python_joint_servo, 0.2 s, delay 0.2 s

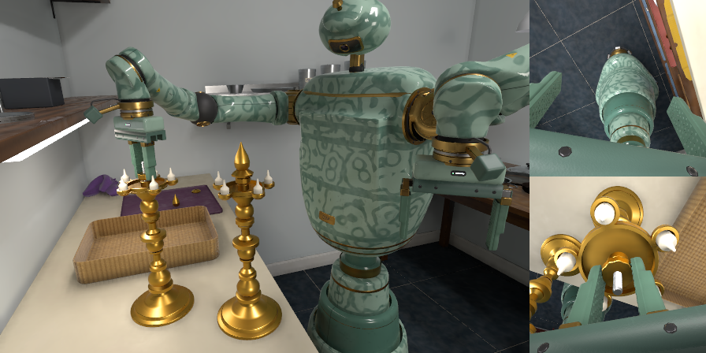R joints 96 13 -66 60 135 -145 -99, 581 -118 338, 0 0 -100, 35 -94 0, 28. L joints 25 124 -21 144 134 -78 94, 257 365 284, -1 0 -100, 57 -82 0, 110. Torso joints 356. Base. Camera 741 592 523, -53 -80 -28, -83 56 -3
right.servo_j([1.677, 0.231, -1.143, 1.051, 2.352, -2.526, -1.719])
right.gripper.move(0.028)
left.servo_j([0.433, 2.167, -0.363, 2.511, 2.337, -1.355, 1.639])
left.gripper.move(0.110)
torso.move(0.356)
base.move(0.000, 0.000, 0.000)

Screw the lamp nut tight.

right.servo_j([1.699, 0.235, -1.187, 1.040, 2.356, -2.480, -1.590])
right.gripper.move(0.000)
left.servo_j([0.432, 2.166, -0.362, 2.510, 2.337, -1.355, 1.639])
